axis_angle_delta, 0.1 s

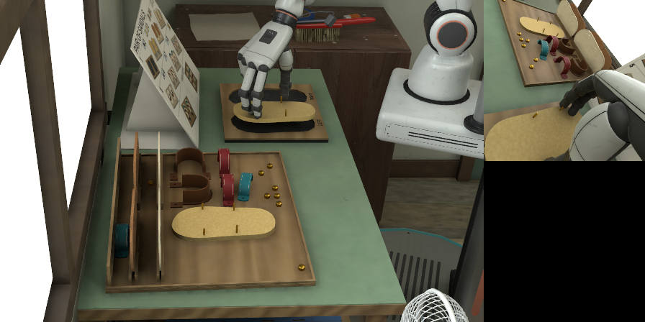R 458 198 74, -5 1 -100, 40 91 -1, 94, tips 22 7 177, 34 125 179, 9 121 178, -14 60 83, -31 58 75. Base. Camera 86 1765 923, 23 -81 -54, -96 -29 4

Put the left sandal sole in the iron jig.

position: 0.0 0.0 -0.2; gripper: 7.9; thumb: 0.1 0.4 0.0; index: -0.1 -0.3 0.0; ring: 0.0 0.0 0.0; little: 0.1 0.0 0.1
